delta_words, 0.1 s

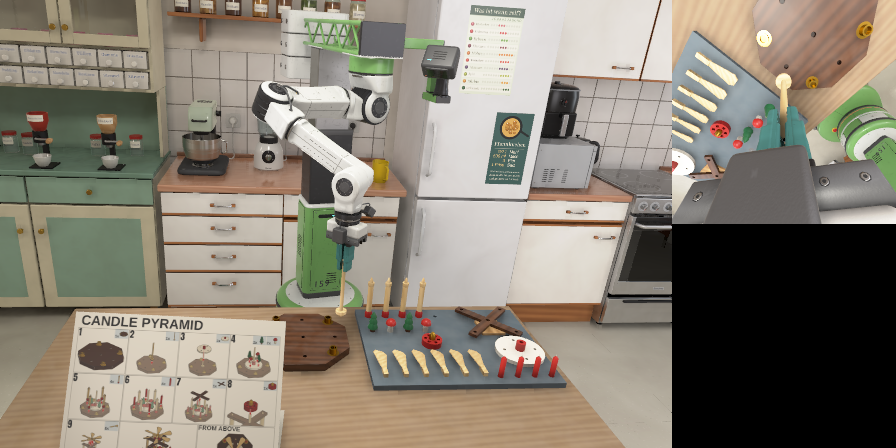R 58 591 1231, 0 100 0, -84 0 54, 9. Base. Camera 834, 2 36 93, 100 -6 0

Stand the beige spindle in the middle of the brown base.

R left 54 down 7 near 7 ccw 1 close 9
